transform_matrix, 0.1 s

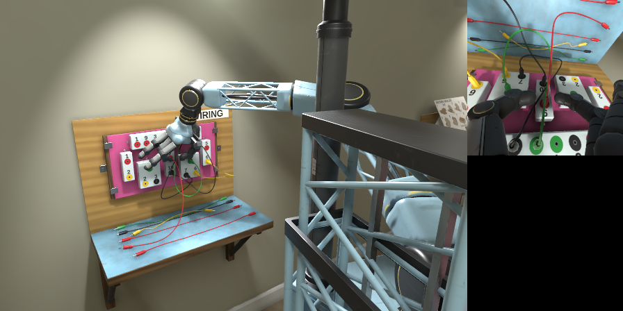R -296 821 991, -23 39 -89, -93 -36 8, 31, tips 0 -28 158, 30 124 157, 0 26 160, -30 124 157. Base. Camera -418 -308 1342, 28 91 -29, 95 -30 -1
matrix: 0.290 -0.929 -0.231 -0.296 -0.848 -0.362 0.388 0.821 -0.444 0.083 -0.892 0.991; gripper: 0.031; thumb: 0.000 -0.028 0.158; index: 0.030 0.124 0.157; middle: 0.000 0.026 0.160; ring: -0.030 0.124 0.157
base: 0.000 0.000 0.000

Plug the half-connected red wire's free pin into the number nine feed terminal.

matrix: 0.291 -0.929 -0.231 -0.283 -0.849 -0.362 0.386 0.810 -0.442 0.084 -0.893 1.001; gripper: 0.030; thumb: 0.000 -0.029 0.158; ring: -0.030 0.125 0.157
